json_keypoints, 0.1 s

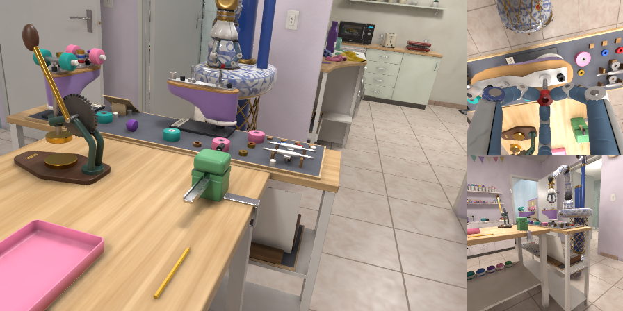R 436 130 1028, 1 0 -100, 62 78 0, 19, tips 0 -18 132, 16 8 132, -15 8 132. Base. Camera 1644 563 1246, -88 -26 -39, -32 94 10
{"arm": {"points": [435.0, 130.0, 1148.0, 423.6, 114.9, 1027.9, 447.7, 145.2, 1028.1], "thumb": [0.0, -17.5, 131.8], "index": [15.5, 8.1, 131.8], "middle": [-15.0, 7.9, 132.1]}, "base": [0.0, 0.0, 0.000]}

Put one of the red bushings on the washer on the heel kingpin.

{"arm": {"points": [435.0, 130.2, 1142.6, 428.4, 120.9, 1022.5, 443.2, 139.5, 1022.7], "thumb": [0.0, -6.2, 124.4], "index": [-0.1, -0.6, 120.3], "middle": [1.8, -0.7, 119.1]}}
